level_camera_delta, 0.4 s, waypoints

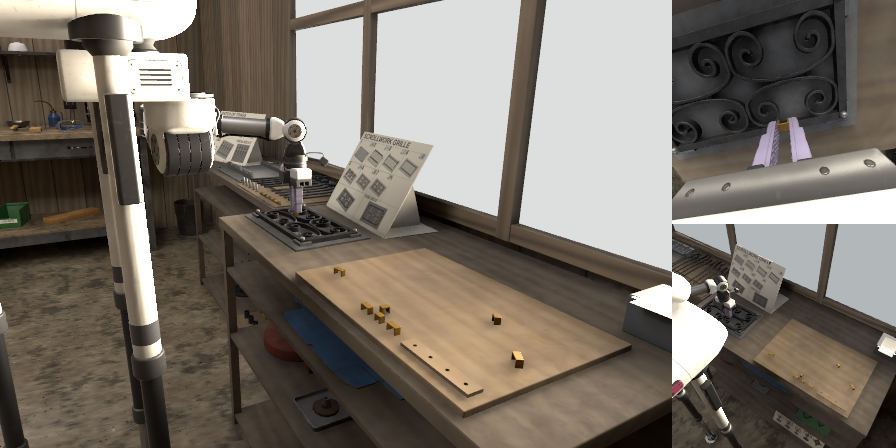R -112 352 1361, 1 100 -1, 50 -1 -87, 16. Base. Camera 434, 0 28 96, 100 -1 0

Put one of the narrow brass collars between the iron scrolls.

R481522561501500500484
